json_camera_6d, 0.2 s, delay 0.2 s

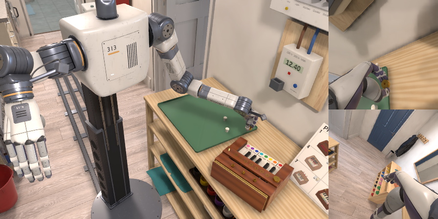R -282 107 640, 0 79 61, 37 57 -73, 96, tips 15 -12 123, 21 106 124, 4 106 125, -13 107 122, -28 104 102. L 453 92 1449, 2 78 63, -69 46 -56, 20, tips 15 -28 124, 24 -62 125, 6 -63 125, -10 -40 59, -21 -40 54. Base. Camera 1056, 0 -79 -61
{"right": {"position": [-0.282, 0.107, 0.640], "rotation": [0.929, -0.224, 0.295, 0.371, 0.572, -0.732], "gripper": 0.096, "thumb": [0.015, -0.012, 0.123], "index": [0.021, 0.106, 0.124], "middle": [0.004, 0.106, 0.125], "ring": [-0.013, 0.107, 0.122], "little": [-0.028, 0.104, 0.102]}, "left": {"position": [0.453, 0.092, 1.449], "rotation": [0.726, 0.422, -0.542, -0.687, 0.464, -0.559], "gripper": 0.020, "thumb": [0.015, -0.028, 0.124], "index": [0.024, -0.062, 0.125], "middle": [0.006, -0.063, 0.125], "ring": [-0.010, -0.040, 0.059], "little": [-0.021, -0.040, 0.054]}, "base": [0.000, 0.000, 0.000]}

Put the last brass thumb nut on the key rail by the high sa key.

{"right": {"position": [-0.283, 0.107, 0.639], "rotation": [0.929, -0.224, 0.295, 0.371, 0.572, -0.731], "gripper": 0.096, "thumb": [0.015, -0.012, 0.123], "index": [0.021, 0.106, 0.124], "middle": [0.004, 0.106, 0.125], "ring": [-0.013, 0.107, 0.122], "little": [-0.028, 0.104, 0.102]}, "left": {"position": [0.400, 0.059, 1.336], "rotation": [0.641, 0.471, -0.607, -0.768, 0.404, -0.498], "gripper": 0.005, "thumb": [0.016, -0.042, 0.120], "index": [0.023, -0.054, 0.122], "middle": [0.005, -0.057, 0.122], "ring": [-0.011, -0.042, 0.057], "little": [-0.021, -0.041, 0.052]}, "base": [0.000, 0.000, -0.001]}
